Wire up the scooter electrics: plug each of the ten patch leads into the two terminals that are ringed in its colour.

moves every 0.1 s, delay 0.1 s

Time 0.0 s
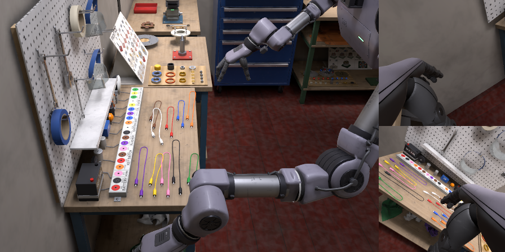C534 R539680600500600500400500499096t515488623i526605624m505606625r484606622l460602603e634603630 L475694390500600500600500501096t515512623i526395624m505394625r484394622l460398603e576643413

hold
Lm500502500
Lm500519499r501511501l500502501
Lm500544485r504542494l505524507
Lm500556462r505563467l511553495
Li500501500m500543456r504552447l512561467
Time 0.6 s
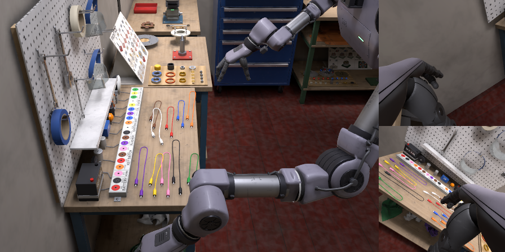C534 R539680600500600500400500499096t515488623i526605624m505606625r484606622l460602603e634603630 L475694390500600500600500501087t515512623i526395624m505426618r486421621l463411608e576643413

Lm500519467r501524456l508540453
Lr500505478l502512464
Li500499500m500501494r500501493l499499484
Lm500500496r500500495l500499494
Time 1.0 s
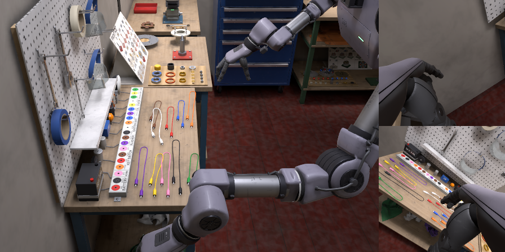C534 R539680600500600500400500499096t515488623i526605624m505606625r484606622l460602603e634603630 L475694390500600500600500501071t515512623i526395624m505456578r489461570l473462563e576643413

hold
Rr501490501l500498501 Lm500500498
Rr504458494l505476507 Lr500500499l500500499
Rr505436467l511447495
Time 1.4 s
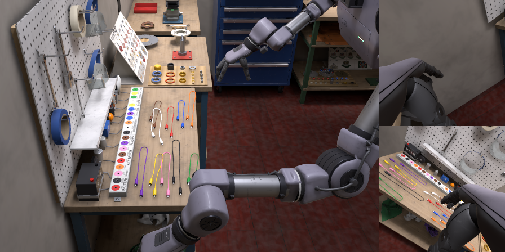C534 R539680600500600500400500499096t515488623i526605624m505606625r484600622l461601604e634603630 L475694390500600500600500501072t515512623i526395625m505456575r489460567l473462560e576643413

Rr504447447l512439467
Rr501476456l508460453
Rr500496477l502488464
Rr500499493l499501484
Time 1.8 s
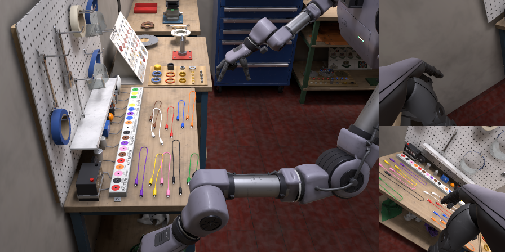C534 R539680600500600500400500499096t515488623i526605624m505606625r489540573l473536570e634603630 L475694390500600500600500501071t515512623i526395625m505457574r489460566l473462560e576643413

Rr500500495l500501494 Li500501500
R494497493499499500500t500503501i500497501m500496500 L496496507t500497501i500504501
R485493482496498500500t500507501i499493501m500493500 L490491517500501499500t500493501i499507501
R475488468493496500500t500510501i499490501m500490500l500500499 L483484529500502498500t500490501i499509501
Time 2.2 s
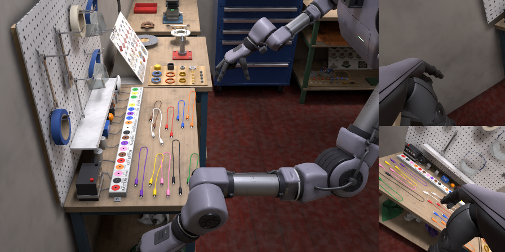C534 R537679598500600499400500499096t515489623i526604625m505604625r489540567l473538560e635606628 L474693392500600500600500501069t515511623i526398625m505457574r489460566l473462560e576643413

R467484459491494500500t500511501i499489500m500489500 L478480537499502497500t500489500i499510500
R463481454490493500500t500511500i499490500m500489500 L476477542499502496500t500490498i499510497
R462481452490493500500t500511500i499490500m500489500 L475476545499503496500t500489493i499510492
R461481452490492500500t500511500i499490500m500489500 L474475546499503496500t500489489i499510489
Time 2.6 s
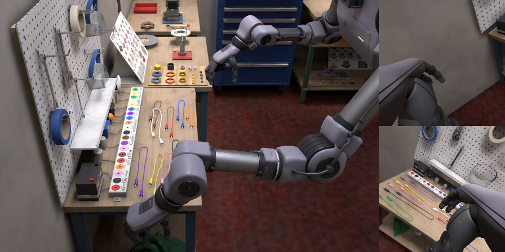C534 R524673581501599486400499491073t515503625i524590626m505591625r489540567l473538560e630633610 L466685407504600499600496498048t515497623i524411624m505457574r489460566l473462560e567642424

R461482452490493500500t500511500i499490500m500489500 L475476546499503496500t500489486i499510487
R460481452489493500500t500511500i499490500m500489500 L475474548499503497500t500490490i499510491
R462483453490493500500t500510500i499489500m500489500 L477475546499503497500t500490494i499510495
R462483453490493500500t500509500i499489500m500488500 L479477545499504497500t500489499i499510499
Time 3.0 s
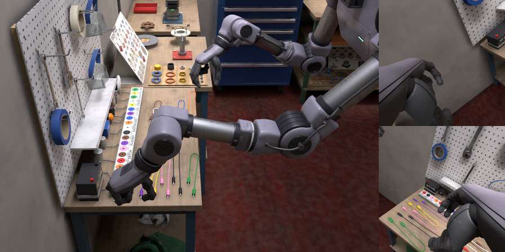C534 R508665560503596472402497481047t515516625i523578626m505577625r489540567l473538560e608651584 L456674426509600497599491494028t515483609i523425610m505457574r489460566l473462560e555635438

R462483453490494500500t500509500i499494500m500490500 L481479539499503497500t500494500i499505500
R461483451489494500500t500509500i499494500m500495500 L486483532499503498500t500497500i499505500
R461483452489493501500t500504500i500496500m500497500 L490487522499502499500i500504500
R461484452489493501500t500501500i500498500m500499500 L495494512
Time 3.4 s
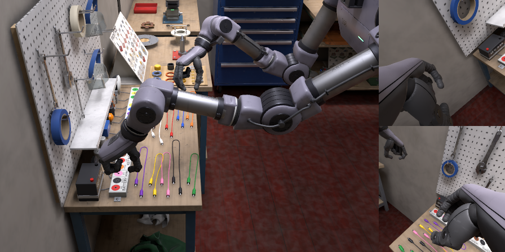C534 R490657538506590457405493471025t515527625i522567626m505567625r489540567l473538560e582651558 L449666442513599495599487489015t515475609i523434610m505457574r489460566l473462560e545624449

R461484452490493500500t500504499i500496499m500496499r500500499l500500499 Lt500498500
R461485452490494500500t500502500i500499500m500499500l500499500 Lt500497500
R461485452490494500500l500500501 L500500499t500500499i500501500
R461485453490494501500i500501500l500500501 Lt500498499i500504499m500500499r500500499l500500499
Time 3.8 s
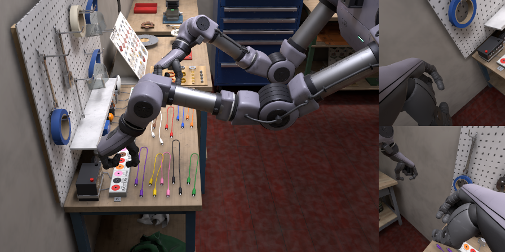C534 R476652520511584446408489463021t515529624i522565625m505564625r489540566l473537559e569645548 L448665443513599495599487489012t515474609i522436610m505457574r489460566l473462560e545623450

R461485453489494501500m500501500 Lt500499500i500500499m500500499r500500499l500501500
R462486453489494500500 Lt500499500i500500499m500500499r500499500l500501500
R465488458491495500500 Lt500498501i500498501m500500501r500500501l500500501
R471490466493496501500 Li500499501m500500501
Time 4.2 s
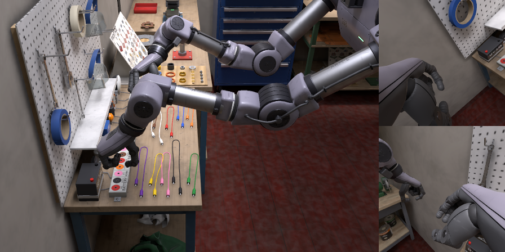C534 R460645500517575436412483457022t515528625i522566625m505565625r489540566l473537560e554633540 L448665443513599495599487489011t516473608i522437609m505456573r489460566l473463559e545623450

R479493476495498501500 Lt500499500
R488497487497499500500
hold
hold
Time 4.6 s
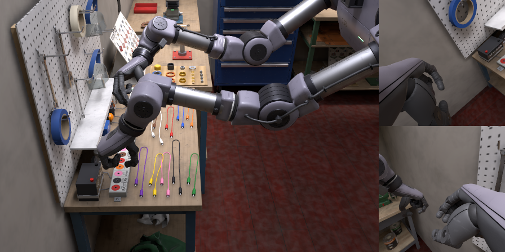C534 R453642491520571432414480454022t515528625i522566625m505565625r489540566l473537560e544622537 L448665443512599495599487489010t516471608i522436610m505457574r489460566l473463560e545623450

hold
hold
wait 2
B500495502
B499487504
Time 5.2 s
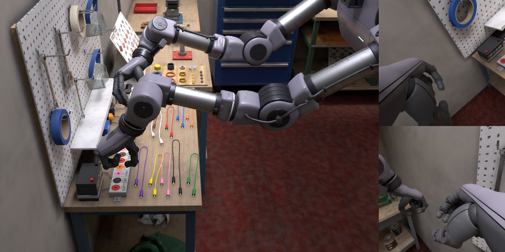C534 R453642491519571432413480454022t515528625i522566625m505565625r489540566l473537560e544622538 L448665443513599495599487489010t516471608i522436610m505457574r489460566l473463560e545623450

B499476507
B498467509
B498458512
B498451514
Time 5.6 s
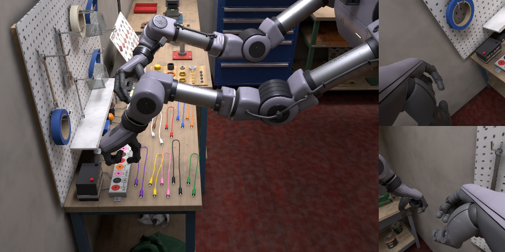C534 R453642496520571432414480453022t515528625i522566625m505565625r489540566l473537560e544622544 L449665448513599495599487491010t516471608i522436610m505457574r489460566l473463560e546623457

B498444516
B498438518
B497433520
B497430521
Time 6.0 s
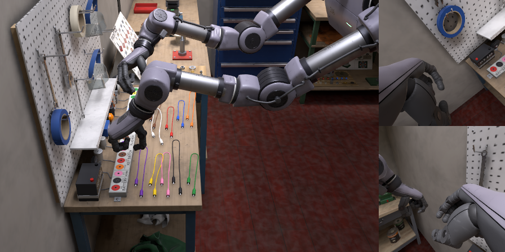C534 R454642511523571433416480449022t515528625i522566625m505565625r489540566l473537560e542622563 L452665463513599496599487495010t516471608i522436610m505457574r489460566l473463560e548623476

B497429521
B498425522
B498425522
B498427522
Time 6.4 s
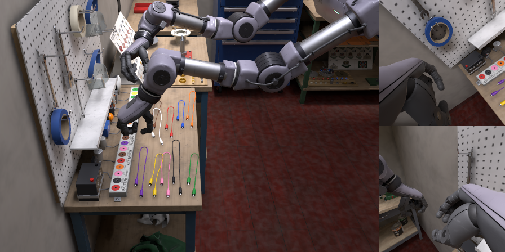C534 R454642530527571435420480444022t515528625i522566625m505565625r489540566l473537560e539622588 L455665482513599497599487501010t516471608i522436610m505457574r489460566l473463560e551623501

B497431521
B497435520
B497438518
B498445516
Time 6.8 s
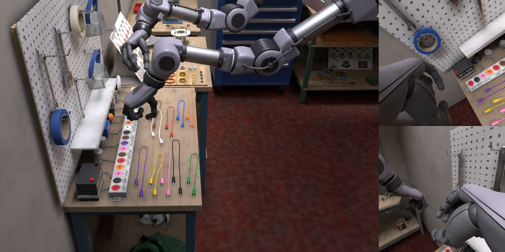C534 R453642549531571437423480439022t515528625i522566625m505565625r489540566l473537560e534622612 L457665501513599497599487507010t516471608i522436610m505457574r489460566l473463560e551623526

B498451514
B498457513
B499467510
B499476507
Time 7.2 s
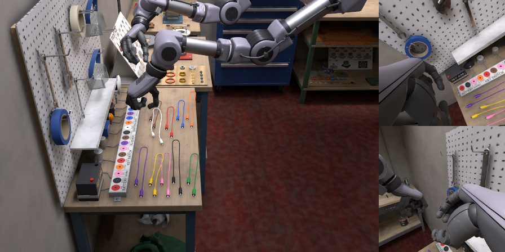C534 R451642564534571438426480436022t515528625i522566625m505565625r489540566l473537560e529622631 L458665517513599498598487512010t516471608i522436610m505457574r489460566l473463560e550623547

B499486504
hold
hold
hold
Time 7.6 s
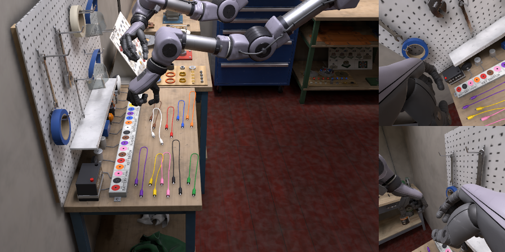C534 R451642568535571439427480435022t515528625i522566625m505565625r489540566l473537560e529622634 L458665520513599498598487513010t516471608i522436610m505456574r489460566l473463560e550623550

hold
hold
hold
hold
R500503500 L500503500
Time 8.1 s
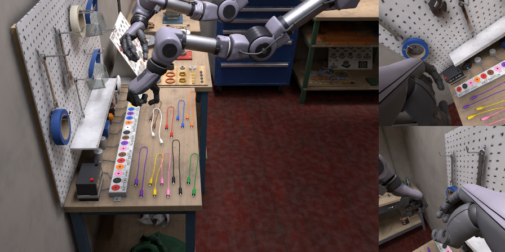C534 R451642567535571439427480435022t515528625i522566625m505565625r489540566l473537560e529622634 L458665520513599498598487513010t516471608i522436610m505456574r489460566l473463560e550623550

R500507500e500507500 L500507500e500507500
R500513500e500514500 L500513500e500514500
R500517500e500519500 L501517500e500519500
R500520500e500520500 L500520500e500520500
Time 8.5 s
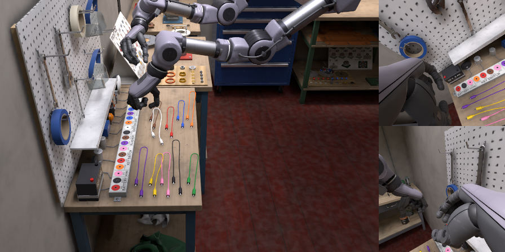C534 R451646567535571439427480435022t515528625i522566625m505565625r489540566l473537560e529625634 L458669520514599498598487513010t516471608i522436610m505456574r489460566l473463560e550626550

R500525500e500522500 L500525500e500522500
R501528500e500523501 L500528500e501523500
R500524500e500522500 L500525500e500522500
R500522500e500522500 L500522500e500522500
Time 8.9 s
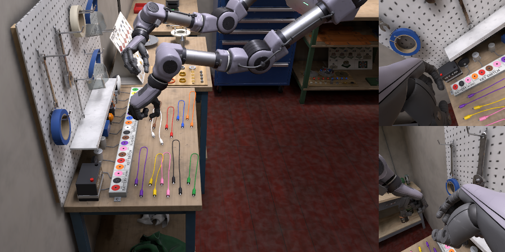C534 R451657567535571439427480435022t515528625i522566625m505565625r489540566l473537560e529633634 L458680520514599498598487513010t516471608i522436610m505456574r489460566l473463560e550635550

R500521500e500522500 L500520500e500522500
R500522500e500522500 L500521500e500522500
R500522500e500522500 L500522500e500522500
R500523500e500522500 L500523500e500522500
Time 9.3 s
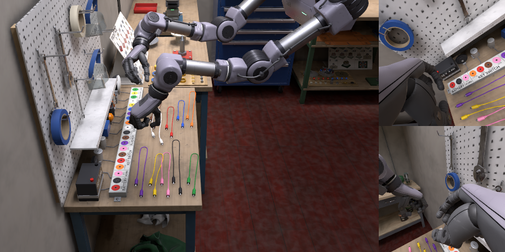C534 R451665567535571439427480435022t515528625i522566625m505565625r489540566l473537560e529642634 L458688520513599498598487513010t516471608i522436610m505456574r489460566l473463560e550644550

R500522500e500522500 L500522500e500522500
R500520500e500521500 L500520500e500521500
R500521500e500521500 L499521500e500521500
R500522500e500522500 L500522500e500522500
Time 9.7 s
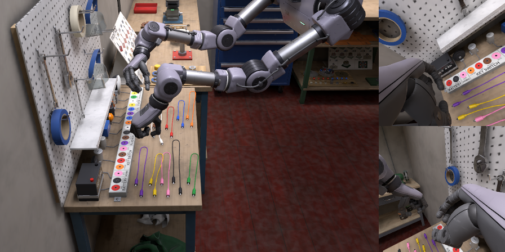C534 R451674567535571439427480435022t515528625i522566625m505565625r489540566l473537560e529651634 L458697520513599498598487513010t516471608i522436610m505456574r489460566l473463560e550653550

R500523500e500522500 L500522500e500522500
R500520500e500522500 L500520500e500522500
R500520500e500521500 L500521500e500521500
R500522500e500522500 L500522500e500522500
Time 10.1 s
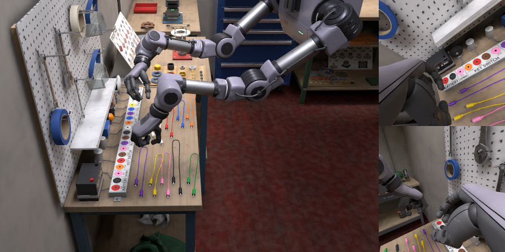C534 R451683567535571439427480435022t515528625i522566625m505565625r489540566l473537560e529660634 L458706520513599498598487513010t516471608i522436610m505456574r489460566l473463560e550662550

R500522500e500522500 L500522500e500522500
R500522500e500523500 L500522500e500523500
R500521500e500522500 L500522500e500522500
R500522500e500522500 L500522500e500522500
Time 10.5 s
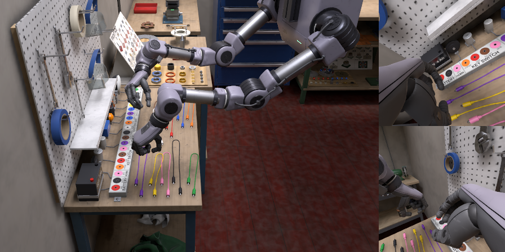C534 R451692567535571439427480435022t515528625i522566625m505565625r489540566l473537560e529669634 L458715520513599498598487513010t516471608i522436610m505456574r489460566l473463560e550671550

R500522500e500522500 L500521500e500522500
R500522500e500523500 L500522500e500523500
R500519500e500522500 L500520500e500522500
R500516500e500521500 L500517500e499521500
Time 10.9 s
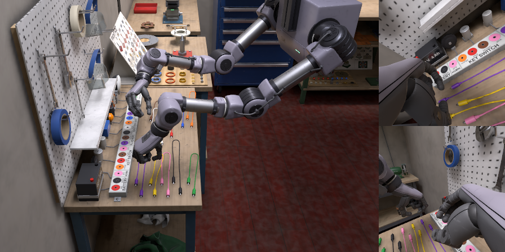C534 R451701567535571439427480435022t515528625i522566625m505565625r489540566l473537560e529679634 L458724520513599498598487513010t516471608i522436610m505456574r489460566l473463560e550680550

R500511500e500515500 L500510500e499515500
R500506500e500508500 L500505500e500508500
hold
hold
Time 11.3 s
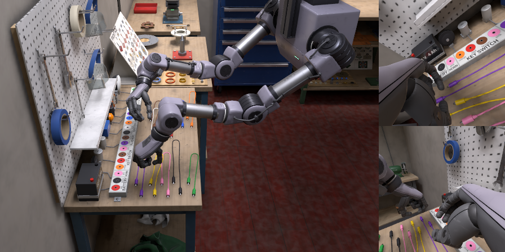C534 R451705567535571439427480435022t515528625i522566625m505565625r489540566l473537560e529685634 L458728520513599498598487513010t516471608i522436610m505456574r489460566l473463560e550686550

hold
L500503500
L501516500
L502531499500499500500
R500500500 L503542499
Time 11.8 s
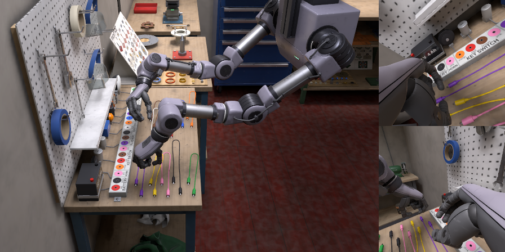C534 R451705567535571439427480435022t515528625i522566625m505565625r489540566l473537560e529685634 L458732520514599498598487513010t516471608i522436610m505456574r489460566l473463560e551687550

L502542499500499500500
L501536499500499500500
L501525499
L500515500
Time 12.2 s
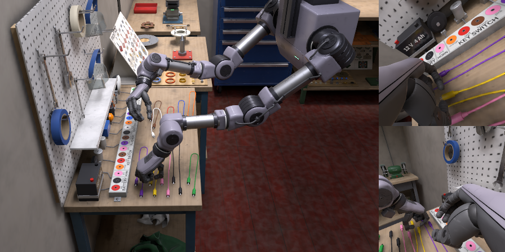C534 R451705567535571439427480435022t515528625i522566625m505565625r489540566l473537560e529685634 L459747519514599498598486514010t516471608i522436610m505456574r489460566l473463560e551688549

L500509500
hold
L501504501
hold
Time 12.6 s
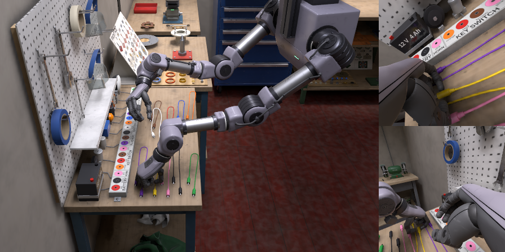C534 R451705567535571439427480435022t515528625i522566625m505565625r489540566l473537560e529685634 L458750519513599498598487515009t516471608i522438609m505456574r489460566l473463560e551687549

Li500497501
hold
hold
L502503500t500497500i500502501
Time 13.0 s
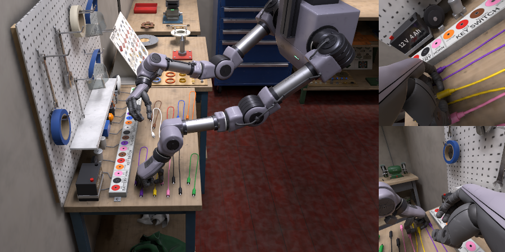C534 R451705567535571439427480435022t515528625i522566625m505565625r489540566l473537560e529685634 L458750519513599498598487515009t516471608i522438609m505456574r489460566l473463560e551687549

Lt500495500i500503501
Li500503501
Lt500496500i500504500
L503504500t500497500i500505500
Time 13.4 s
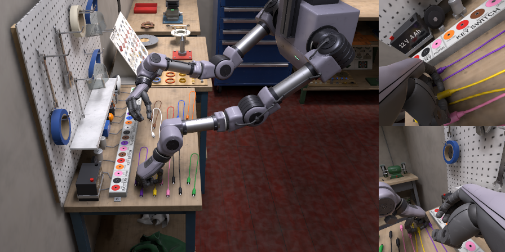C534 R450705567535571439427480435022t515528625i522566625m505565625r489540566l473537560e529685634 L458750519513599498598488515004t516468608i522439609m505456574r489460566l473463560e551687549

hold
Lt500497500i500505500
L503503500t500499499i500502499r500500499l500500499
L503499500t501496498i500504498m500500498r500500498l500500498
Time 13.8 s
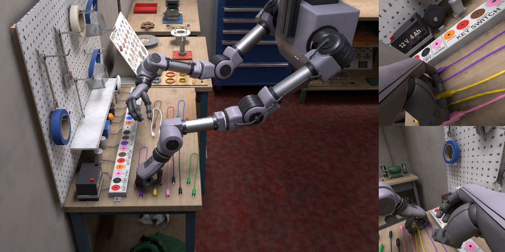C534 R451705567535571439427480435022t515528625i522566625m505565625r489540566l473537560e529685634 L458750519513599498598488515001t516466609i522443610m505456574r489460566l473463560e551687549

L503494500t501493497i500507496m500500497r500500497l500500497
L502489500m500500497r500500497
L500485500m500500497r500500497l500500497
L499487501m500500497r500500497
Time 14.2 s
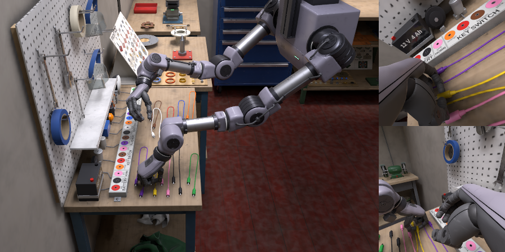C534 R451705567535571439427480435022t515528625i522566625m505565625r489540566l473537560e529685634 L459748519514599498598487515000t515465608i522444609m505456572r489460564l473462557e551688549

L500491501m500500497r500500497l500500498
Lm500500497r500500497l500500498
hold
Lm500500497r500499497l500499498
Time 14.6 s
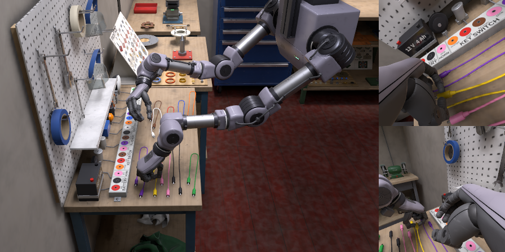C534 R451705567535571439427480435022t515528625i522566625m505565625r489540566l473537560e529685634 L459744519514599498598487515000t515465608i522444609m505456568r489460560l473462555e552688549

hold
L500499501501499500500m500500497l500499498
L499494508506497499500r500499499
L498488517512493498500
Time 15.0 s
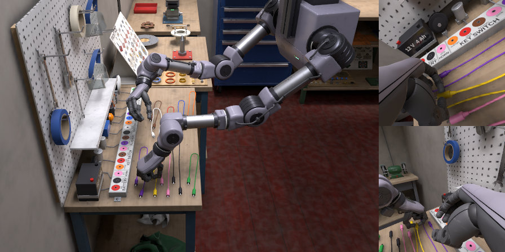C534 R451705567535571439427480435022t515528625i522566625m505565625r489540566l473537560e529685634 L459744519514599499598487515000t515465608i522444609m505456565r488459557l473462553e552688549

L497482526518490497500m500499498r500499499l500499499
L497479531522488497500
L497478534524487496500
L498478535525486495500
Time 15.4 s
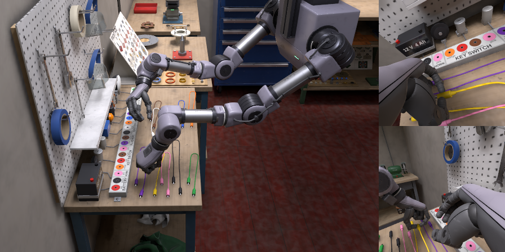C534 R451705567535571439427480435022t515528625i522566625m505565625r489540566l473537560e529685634 L458737530516596523595479523000t515464608i522444609m505456563r488458556l472461551e550686550

L498477536525487495500
L499477536525487495500
L499479535524488495500
L499482531522490495500
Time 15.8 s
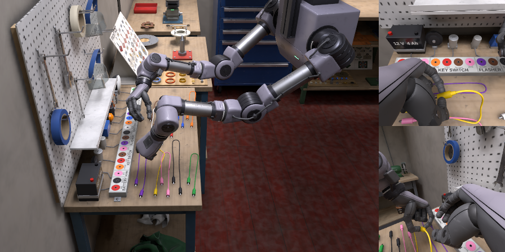C534 R451705567535571439427480435022t515528625i522566625m505565625r489540566l473537560e529685634 L457728546514581557588463531000t515464608i522444609m505455562r488458556l472460551e549686551

L499487523516493496500
L500491514510495497500
L500496507506498498500
hold
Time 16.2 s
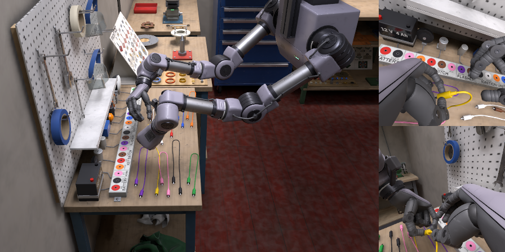C534 R451705567535571439427480435022t515528625i522566625m505565625r489540566l473537560e529685634 L457721557511564576581451530000t515464608i522444609m505455562r488458556l472460551e550686552

hold
L500500500
hold
hold
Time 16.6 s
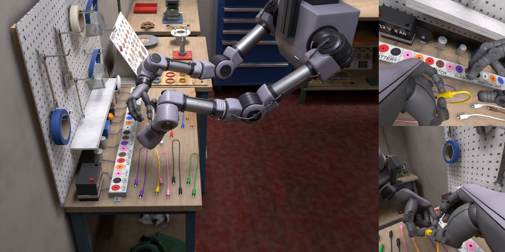C534 R451705567535571439427480435022t515528625i522566625m505565625r489540566l473537560e529685634 L457720557511562578581449529000t515464608i522444609m505455562r488458556l472460551e550686552

hold
hold
hold
hold
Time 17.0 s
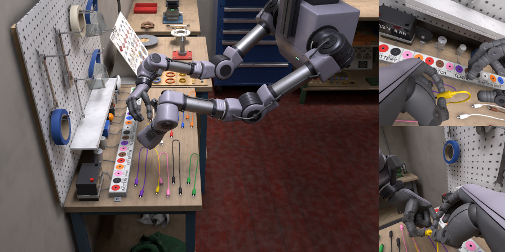C534 R451705567535571439427480435022t515528625i522566625m505565625r489540566l473537560e529685634 L457721557511562578581449529000t515464608i522444609m505455562r488458556l472460551e550686552

R504508497496502500500
R507515494492505501500
R511520492491505501500
R510518490492504501500
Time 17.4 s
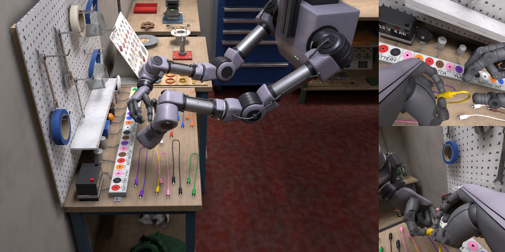C534 R452708566532568434425476438022t515528625i522566625m505565625r489540566l473537560e531688635 L457720557511562578581449529000t515464608i522444609m505455562r488458556l472460551e550686552

R507515489
R505511490t500503500i500498500m500498500
R504507492t500506500i500495500m500495500
R502505495
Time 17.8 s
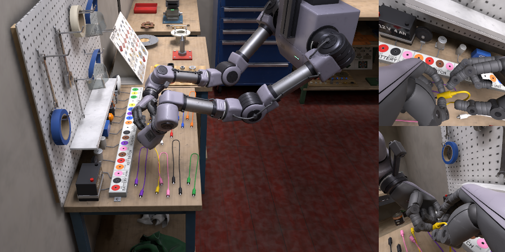C534 R455714562529563428423471443021t515529625i522565625m505565625r489540566l473537560e536693633 L457721557511562577581449529000t515464608i522444609m505455562r488458556l472460551e550686552

Rt500506500i500495500m500495500
R500501499t500505500i500495500m500495500
Rt500505500i500495500m500495500
Rt500502500i499495500m500495500
